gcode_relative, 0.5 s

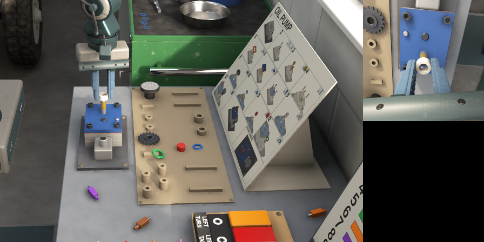R 410 -147 104, 0 0 -100, -99 -17 0, 21. Base. Camera 431 -1311 766, 12 84 -53, 99 -11 5

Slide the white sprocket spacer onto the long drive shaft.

G91 G1 X0.0 Y0.0 Z-22.7 A-0.2 B-0.4 C0.0 S0.1
